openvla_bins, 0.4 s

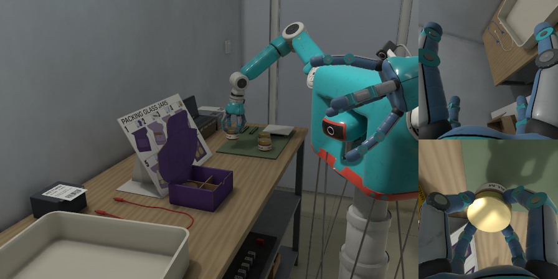R 102 -46 1638, -11 92 37, 36 39 -85, 49, tips 0 -30 123, 32 0 123, 0 32 123, -30 0 123. L 183 -46 543, -91 34 24, 26 0 97, 126, tips 0 73 123, 73 0 123, 0 -73 123, -73 0 123. Base. Camera 584, -3 -95 -32

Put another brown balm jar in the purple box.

108 129 52 128 127 130 68 128 128 128 128 128 128 128 128 128 128 128 128 128 128 128 128 128 128 255 128 128 128 128 128 128 128 128 128 128 128 128 128 128 128
